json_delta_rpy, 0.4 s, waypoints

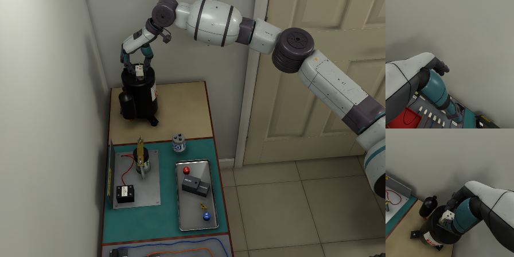R 918 -680 278, 0 -1 -100, 100 7 0, 21, tips 22 37 153, 34 79 154, 9 79 154. L 717 280 425, 47 -77 -44, -79 -59 17, 119, tips 21 13 152, 30 -130 154, 6 -130 154. Base. Camera 717 427 1259, 0 -63 -77, -100 1 -1

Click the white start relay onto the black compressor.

{"right": {"position": {"x": 0.0, "y": 0.0, "z": -4.0}, "rotation": {"roll": 0.1, "pitch": -0.1, "yaw": 0.0}, "grip": 0.06, "thumb": {"thumb_x": 3.9, "thumb_y": 33.9, "thumb_z": -13.7}, "index": {"index_x": -3.5, "index_y": -17.8, "index_z": -6.9}, "middle": {"middle_x": -1.1, "middle_y": -17.8, "middle_z": -7.9}}, "left": {"position": {"x": -0.2, "y": 0.4, "z": 0.1}}, "base": {"forward": 0.0, "left": 0.2, "turn_left": 0.0}}
